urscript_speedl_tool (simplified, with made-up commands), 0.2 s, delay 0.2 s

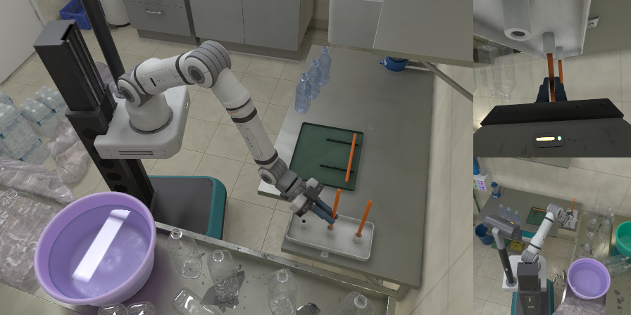R 201 1029 581, 74 39 -54, 59 1 81, 9. Camera 1892, -6 78 63, 100 8 0

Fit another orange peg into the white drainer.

speedl(in_tool([0.039, -0.001, 0.013, 0.00, 0.00, 0.00]), a=5)
rq_move(254)
